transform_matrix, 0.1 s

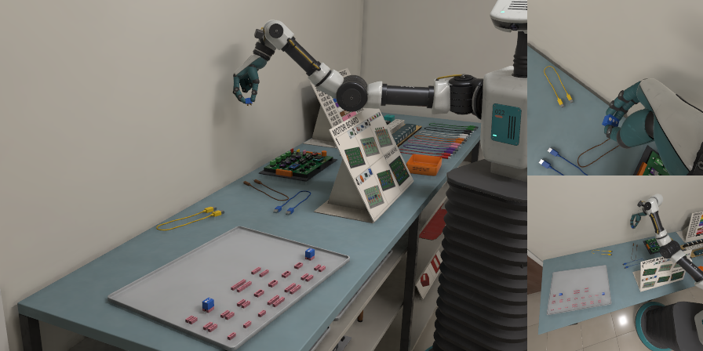R 495 -651 320, 14 38 -92, 59 -78 -23, 12, tips 15 34 125, 24 60 126, 6 61 125, -10 42 56, -22 42 51. Base. Camera 1695 926 722, -59 -74 -31, -78 62 0
matrix: 0.797 0.588 0.140 0.495 0.506 -0.776 0.377 -0.651 0.330 -0.230 -0.915 0.320; gripper: 0.012; thumb: 0.015 0.034 0.125; index: 0.024 0.060 0.126; middle: 0.006 0.061 0.125; ring: -0.010 0.042 0.056; little: -0.022 0.042 0.051
base: 0.000 0.000 0.000

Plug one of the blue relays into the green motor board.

matrix: 0.797 0.588 0.140 0.494 0.506 -0.776 0.378 -0.653 0.330 -0.230 -0.915 0.320; gripper: 0.000; thumb: 0.016 0.044 0.121; index: 0.023 0.055 0.124; middle: 0.006 0.057 0.124; little: -0.021 0.041 0.052
base: -0.042 -0.020 -0.008
